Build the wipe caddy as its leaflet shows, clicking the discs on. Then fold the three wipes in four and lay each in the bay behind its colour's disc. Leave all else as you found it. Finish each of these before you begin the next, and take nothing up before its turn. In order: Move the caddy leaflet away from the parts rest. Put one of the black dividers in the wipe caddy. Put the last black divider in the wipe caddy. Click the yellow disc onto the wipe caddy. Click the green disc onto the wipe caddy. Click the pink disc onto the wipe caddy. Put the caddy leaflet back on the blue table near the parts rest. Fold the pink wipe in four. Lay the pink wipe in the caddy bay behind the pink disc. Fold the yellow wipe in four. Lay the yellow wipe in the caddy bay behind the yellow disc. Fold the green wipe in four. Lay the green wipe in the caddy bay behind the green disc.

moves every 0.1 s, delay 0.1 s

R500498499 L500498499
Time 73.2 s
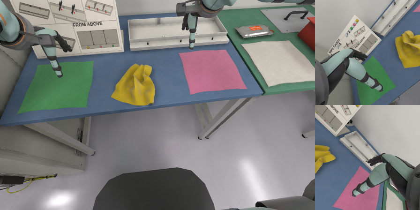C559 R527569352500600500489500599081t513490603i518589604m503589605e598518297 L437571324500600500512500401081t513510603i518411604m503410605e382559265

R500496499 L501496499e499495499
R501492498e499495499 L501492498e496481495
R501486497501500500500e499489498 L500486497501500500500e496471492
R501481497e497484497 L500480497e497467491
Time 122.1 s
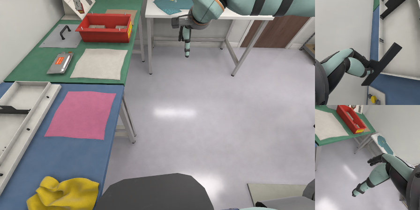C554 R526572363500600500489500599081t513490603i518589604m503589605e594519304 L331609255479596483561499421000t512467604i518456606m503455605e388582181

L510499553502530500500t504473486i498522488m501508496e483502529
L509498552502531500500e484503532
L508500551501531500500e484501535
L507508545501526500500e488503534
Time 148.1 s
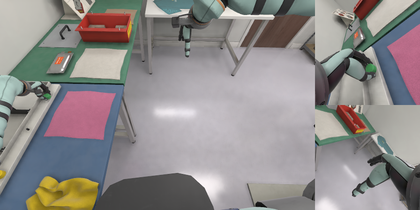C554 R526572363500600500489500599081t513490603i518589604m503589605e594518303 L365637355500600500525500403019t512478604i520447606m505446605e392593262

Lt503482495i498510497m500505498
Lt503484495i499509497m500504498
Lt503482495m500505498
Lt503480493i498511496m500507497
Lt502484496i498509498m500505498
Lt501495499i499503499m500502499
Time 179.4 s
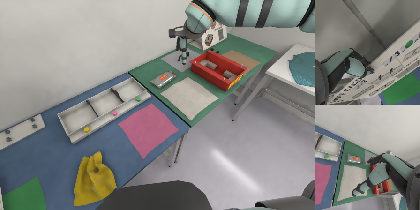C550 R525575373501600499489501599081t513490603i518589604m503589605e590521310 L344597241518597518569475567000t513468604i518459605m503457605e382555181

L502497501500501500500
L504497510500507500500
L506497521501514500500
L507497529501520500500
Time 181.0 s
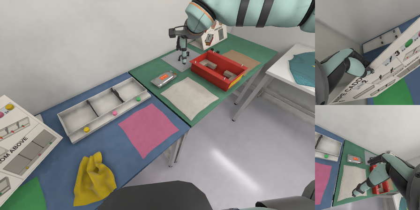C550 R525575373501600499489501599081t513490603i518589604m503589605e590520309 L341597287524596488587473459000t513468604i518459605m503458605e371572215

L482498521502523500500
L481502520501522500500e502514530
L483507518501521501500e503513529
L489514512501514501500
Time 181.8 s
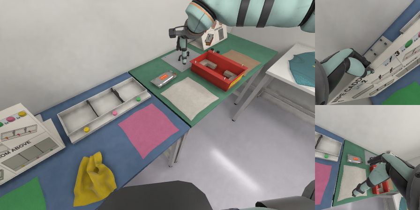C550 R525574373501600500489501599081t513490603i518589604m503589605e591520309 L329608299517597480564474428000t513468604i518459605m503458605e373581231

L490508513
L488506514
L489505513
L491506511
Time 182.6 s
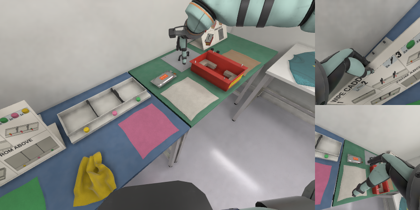C550 R525575373500600499489501599081t513490603i518589604m503589605e590520309 L319615310517597481564474428000t513468604i518459605m503457605e374579247

hold
hold
L501501497
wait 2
L501497499
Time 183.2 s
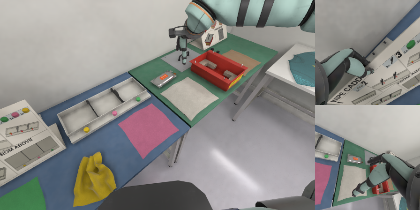C550 R525575373500600499489501599081t513490603i518589604m503589605e590520309 L319615310517597481564475428000t513468604i518459605m503457605e374578248

hold
Lt504471484i497519490m501508496
hold
hold
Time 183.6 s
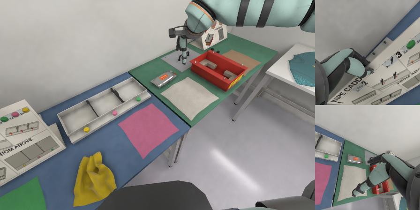C550 R525575373500600499489501599081t513490603i518589604m503589605e590520309 L319615311517597481564474428000t513467604i518458605m504457605e375578248

L502497499
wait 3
Lt502478490i498515493m500507497
Lt501492497i499505498m500502499
Lt500501500i500499500m500499500
Lt500501500i500499500
Lt500502500i500498500m500498500
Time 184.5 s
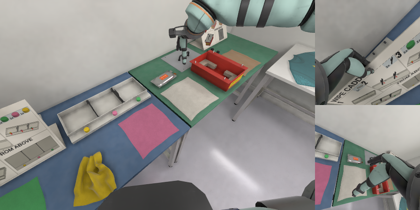C550 R525575373501600499489501599081t513490603i518589604m503589605e591520309 L319615311517597481564474428001t513469604i518456606m503455606e375578248

Lt500502500i500498500m500498500
Lt500505500i500493500m500493500
Lt500510500i500486499m501488499
Lt500515500i500480498m501483499
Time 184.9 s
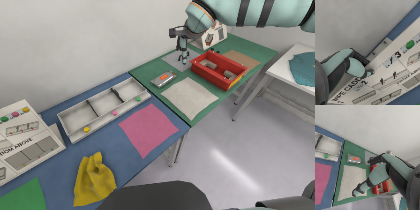C550 R525575373500600499489501599081t513490603i518589604m503589605e590520309 L319615311517597481564474428008t513472604i518452606m503451606e375578248

Lt500515500i499477496m501480497
Lt500509500i499487499m500483497
Li500497501m500492499
Li500504502m499501501
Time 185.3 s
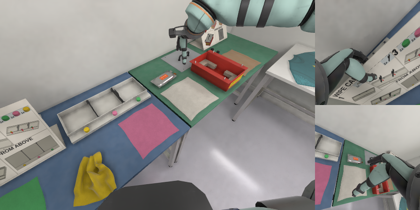C550 R525574373500600499489501599081t513490603i518589604m503589605e590520309 L319615311517597481564474428045t512487604i517430604m504428603e375578248

Lm499506502
hold
Lm500503501
L501497499
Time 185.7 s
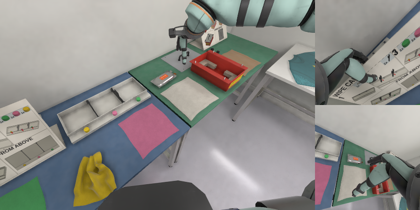C550 R525575373500600499489501599081t513490603i518589604m503589605e590520309 L319615311517597481564474428040t512487604i517434605m503434605e375578248

L500489499
L500479499
L504471501501501500500
L511467503501503501500
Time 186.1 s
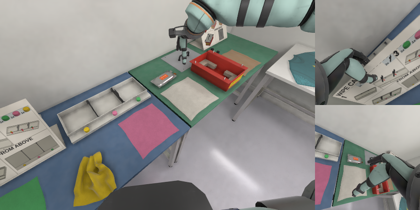C550 R525575373501600499489501599081t513490603i518589604m503589605e590520309 L319608311517597481564475427040t512487604i517434605m503434605e374575248

L527471502503507503500
L542478500505511503500
L551485498506514503500
L554491497505516502500
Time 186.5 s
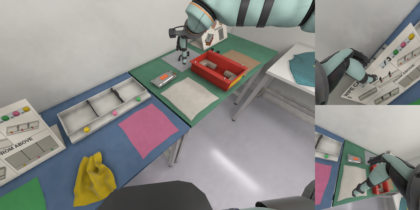C550 R525575373500600499489501599081t513490603i518589604m503589605e590520309 L332599312510598485556482419040t512487604i517434605m503434605e373580239

L554497497505518501500
L553502498504520500500e507519485
L553507497503521499500e509520489
L553509497503522498500e510520490
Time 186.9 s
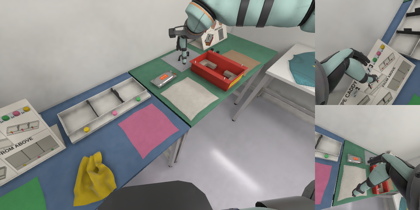C550 R525574373500600499489501599081t513490603i518589604m503589605e590520310 L355599312503599490531490406040t512487604i517434605m503434605e376588231

L553509497503522498500e510518492
L553510496503522499500e510518494
L553510496503522499500e511518495
L552509496503521499500e512517498
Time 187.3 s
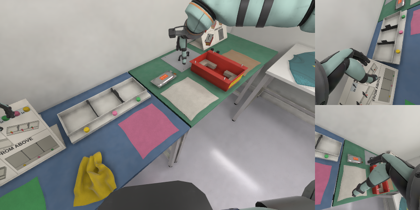C550 R525574373501600499489501599081t513490603i518589604m503589605e590520309 L378603311500600494498494400040t512487604i517434605m503434605e380596228

L549508497503520499500
L544508497503518499500
L534506498502514499500
L522503498502509499500
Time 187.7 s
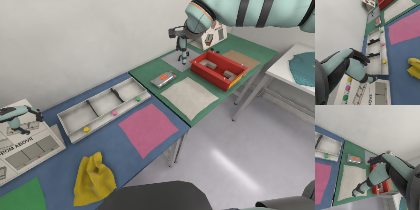C550 R525575373500600499489501599081t513490603i518589604m503589605e590520310 L397608311499600499471498404040t512487604i517434605m503434605e384601228

L512501498501505499500e505507502
hold
hold
hold
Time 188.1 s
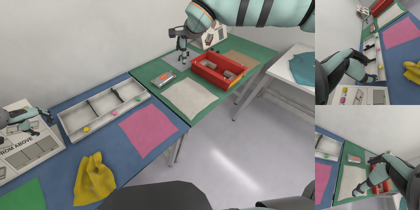C550 R525574373500600499489501599081t513490603i518589604m503589605e590520309 L401608310500600500465500406040t512487604i517434605m503434605e386602228

hold
R500500498500500502500
R496501496498501505500
R491502494496502510500
R485503491493503515500e502505501
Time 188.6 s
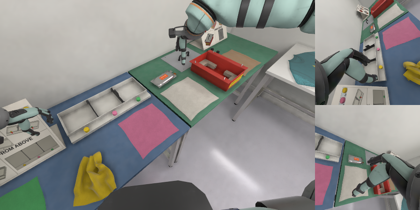C550 R523575372495600497489502599081t513490603i518589604m503589605e591522310 L401608310500600500465500406040t512487604i517434605m503434605e386602228

R480503488490505520500e503506501
R475500485487507525500e505512502
R471496484484509530500e506515502
R469490484481511535500e508516501
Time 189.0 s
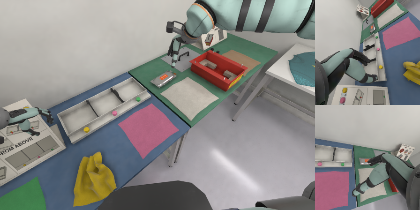C550 R510576365456588480496520598081t513490603i518589604m503590605e593526310 L401608310500600500465500406040t512487604i517434605m503434605e386602228

R469483486477514539500e510518500
R471474489473517543500e510520500
R475466494469519546500e510524500
R481460500466520548500e510524499
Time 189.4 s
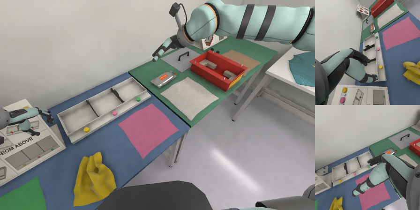C550 R496566361414543471497551586081t513490603i518589604m503590605e596534310 L401609311500600500465500406040t512487604i517434605m503434605e386602228

R489458507462521549500e507524500
R496459514460521548500e506526500
R501466520459521547500e502526502
R504477524457520545500e498527503
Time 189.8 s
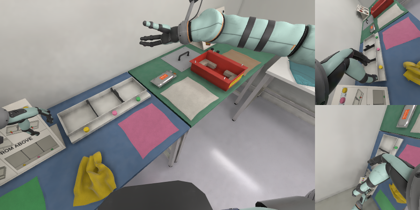C550 R491546366406465500470581550081t513490603i518589604m503590605e599543311 L401608310500600500465500406040t512487604i517434605m503434605e385602228

R504492526456520542500
R504508526455520538500e487528507
R503527523453520532500e486530506
R502543517451520526500e485528505
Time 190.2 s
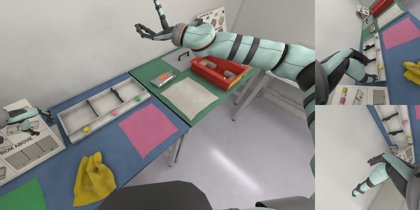C550 R494545380447440560431572510081t513490603i518589604m503590605e594555313 L401608310500600500465500406040t512487604i517434605m503434605e385602228

R500557508449519521500e484527504
R497566495448518516500e483527503
R494571481448516510500e482526502
R491571467449512505500e483524500
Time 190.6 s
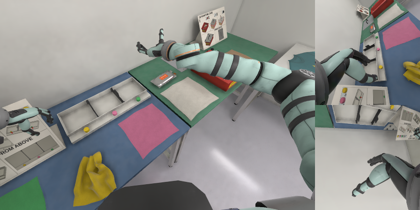C550 R494574383481495598412546485081t513490603i518589604m503590605e587567314 L401608310500600500465500406040t512487604i517434605m503434605e386602228

R490566455450509502500e484522499
R490558445453505499500e485520499
R490549438456502497500e485519498
R491537436459499495500e485518497
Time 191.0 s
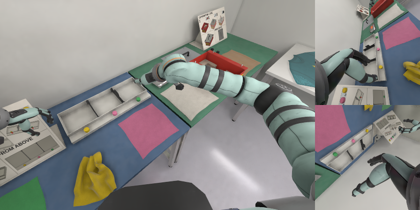C550 R490605361492563578409528468081t513490603i518589604m503590605e581577313 L401608310500600500465500406040t512487604i517434605m503434605e386602228

R494526436463496494500e486516497
R496517439467494495500e488516496
R498510445471493495500e489514496
R500504452476492495500e489511497
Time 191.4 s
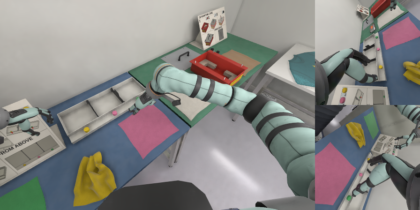C550 R488617330496595530415513449081t513490603i518589604m503590605e576585311 L401608311500600500465500406040t512487604i517434605m503434605e386602228

R501500459480492496500e491510497
R502497467483493497500e492508497
R502497474487494498500e494506497
R502497482491496499500e496504498
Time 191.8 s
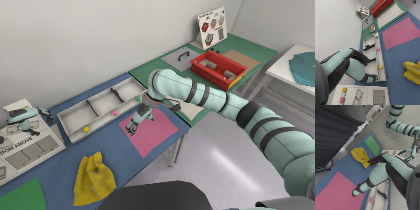C550 R488617315499600506421503439081t513490603i518589604m503590605e573589309 L401608311500600500465500406040t512487604i517434605m503434605e386602228

R502497490495497499500e497502499
R502498496
hold
R501499499
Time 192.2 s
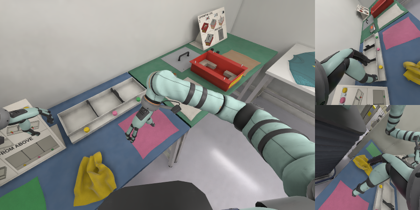C550 R488617311500600500423500436081t513490603i518589604m503590605e572589309 L401609311500600500465500406040t512487604i517434605m503434605e386602228

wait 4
R502497499
hold
hold
hold
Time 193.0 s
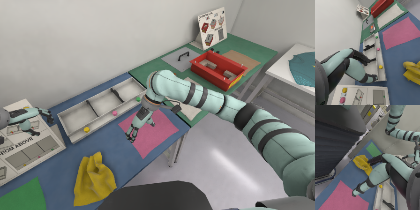C550 R489617311500600500423500436081t513490603i518589604m503590605e572589309 L401609311500600500465500406042t512488605i517433606m503434605e386602228

Lt500502501i500498501
Lt500508501i501491501m500494500
Lt500516501i502483501m501486501
Lt500520499i502481499m502480500
Lt500517497i502488498m502482499
Li501493498m501488499
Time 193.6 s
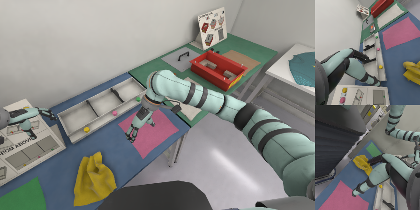C550 R489617311500600500423500436081t513490603i518589604m503590605e572589309 L401609311500600500465500406081t512508604i520414605m505414606e386602228

hold
Lt500502500m500498500
hold
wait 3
Ri501500500
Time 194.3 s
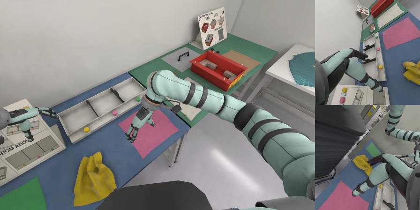C550 R489617311500600500423500436081t513490603i519589604m504590605e572589309 L401609311500600500465500406081t512511603i520411604m505410605e386602228

Ri502500500m501500500
Rm502500500
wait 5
R502502499e503499503 L501501499e491493495
R502508499e505499506 L501507499e480485489
R501515498e505504508 L501515499e477485488
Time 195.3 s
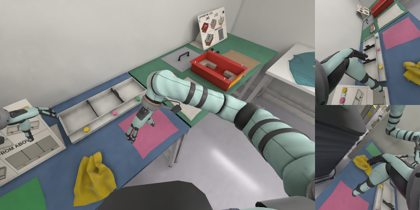C550 R489617311500600500423501436081t513490603i520589604m505590605e573587310 L401609310500600500465499406081t512511603i520411604m505410605e382597225

R501520499e504509508 L501520500e479488489
R501524500e504513507 L501525499e484492491
R501523500499500501500e503515506 L501523499e488497493
R501520499e502516506 L501519499e491501497
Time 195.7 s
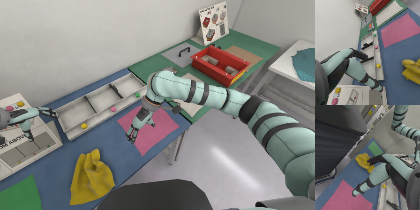C551 R489618309500600500423500436081t513490603i520589604m505590605e576584311 L402610309500600499465499406081t512511603i520411604m505410605e375586220

R501519499500500500500e501516506 L501518499e492502498
R501519499e501515506 L501518499500500500500e493502499
R501517499e501515506 L501517499e494502499
R501515499e501515506 L501516499e494502500
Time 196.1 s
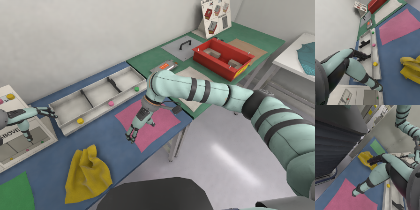C552 R489618306500600500423500436081t513490603i520589604m505590605e576580311 L402610306500600499465499406081t512511603i520411604m505410605e372575216

R501517499e502515506 L501517499e495502500
R502518499e502514507 L501517499e495501500
R502516499e502513508 L501515499e495498500
R501511499e501511509 L501511498e495496500
